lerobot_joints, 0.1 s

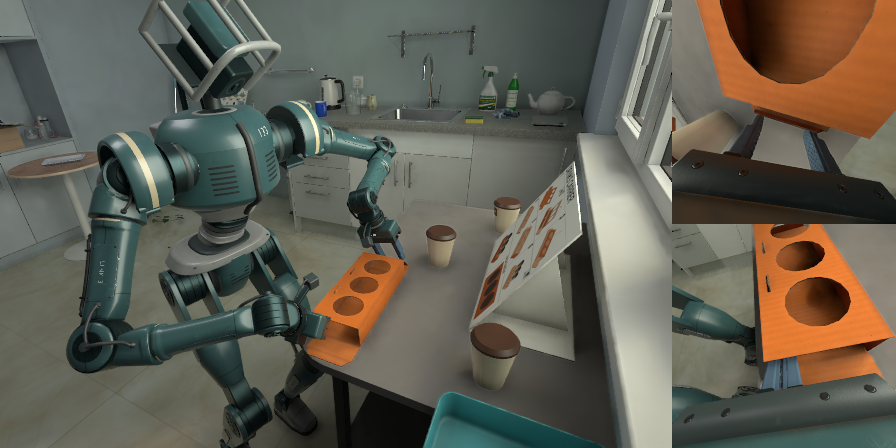R joints 26 33 -50 107 -100 70 -59, 340 -11 17, -18 71 -68, 97 26 2, 1. L joints 29 69 -64 137 -147 97 -15, 301 325 25, 22 36 -91, -95 -12 -28, 56. Torso joints 354. Base. Camera 837 -448 589, -63 64 -44, 73 68 -5
{"right_j1.pos": 25.8, "right_j2.pos": 32.6, "right_j3.pos": -49.5, "right_j4.pos": 106.8, "right_j5.pos": -100.4, "right_j6.pos": 70.0, "right_j7.pos": -59.0, "right_grip.pos": 1, "left_j1.pos": 28.7, "left_j2.pos": 69.4, "left_j3.pos": -63.6, "left_j4.pos": 137.4, "left_j5.pos": -147.1, "left_j6.pos": 96.8, "left_j7.pos": -14.6, "left_grip.pos": 51, "t1.pos": 354.1, "forward.pos": 0.0, "left.pos": 0.0, "turn_left.pos": 0.0}

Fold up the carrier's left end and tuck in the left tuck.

{"right_j1.pos": 26.0, "right_j2.pos": 32.2, "right_j3.pos": -49.8, "right_j4.pos": 106.3, "right_j5.pos": -100.3, "right_j6.pos": 70.5, "right_j7.pos": -58.9, "right_grip.pos": 2, "left_j1.pos": 28.6, "left_j2.pos": 69.5, "left_j3.pos": -63.4, "left_j4.pos": 137.6, "left_j5.pos": -146.9, "left_j6.pos": 96.7, "left_j7.pos": -14.0, "left_grip.pos": 51, "t1.pos": 353.9, "forward.pos": 0.3, "left.pos": 0.0, "turn_left.pos": 0.0}
